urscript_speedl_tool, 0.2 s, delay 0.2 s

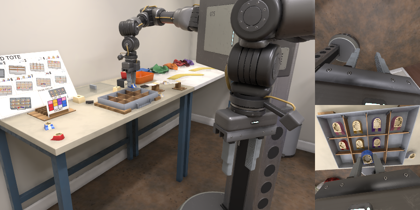R -138 313 1235, -1 100 0, 45 1 89, 31. L 171 274 410, 0 100 0, -95 0 -32, 46. Base. Camera 425, 0 33 94, 100 -1 0

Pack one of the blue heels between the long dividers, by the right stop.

speedl(in_tool([0.019, 0.191, 0.044, -0.01, 0.00, 0.28]), a=5) # right
rq_move(196) # right
speedl(in_tool([0.000, 0.000, 0.000, 0.00, 0.00, 0.00]), a=5) # left
rq_move(149) # left
set_base([0.000, 0.000, 0.00])
